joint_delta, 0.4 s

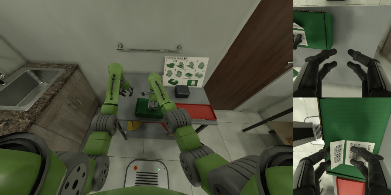R joints -18 22 55 17 52 -131 68, 542 -25 894, -20 0 -98, 98 -1 -20, 43, tips 19 -31 147, 18 28 146, -18 29 146, -18 -32 147. L joints 1 7 66 40 55 -133 -41, 602 181 977, 14 -10 -99, 2 99 -10, 26, tips 18 21 146, 18 -21 147, -18 -21 147, -18 21 147. Torso joints 733. Base. Camera 106 4 1573, 61 3 -79, 5 -100 0

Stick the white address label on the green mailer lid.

R519780220380544487488509t500501500i500509502m500510503r500500500 L500503499498501499500499t500500500i500500500m500500501r500500500 B500500500
